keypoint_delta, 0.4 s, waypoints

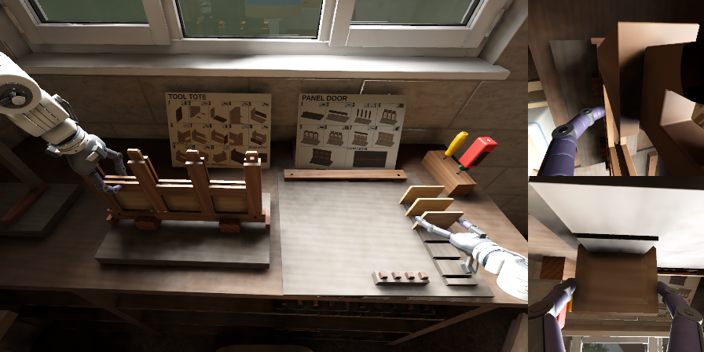R 542 590 380, 0 45 89, -100 0 1, 105, tips 0 -61 147, 0 61 148. L -383 433 403, 8 98 20, 3 -21 98, 19, tips 0 17 145, 0 -19 146. Base. Head 0 46. Camera 668, 0 72 69, 100 0 0

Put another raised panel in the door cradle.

R500500499486500501515500501t500520501i500469501 L500519499500502486500496514t500471484i500547469 B500500500
